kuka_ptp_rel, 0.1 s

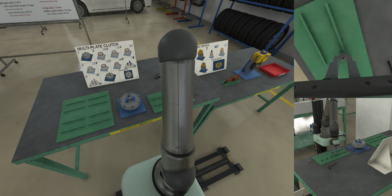R joints 8 28 -20 108 13 46 -110, 487 -198 37, 0 0 -100, 97 -26 0, 19. Torso joints 469. Base. Camera 6 124 626, 62 -22 -75, -34 -94 0

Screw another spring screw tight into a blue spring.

PTP_REL {A1 0.08, A2 0.20, A3 0.09, A4 0.08, A5 0.09, A6 -0.28, A7 -0.07}
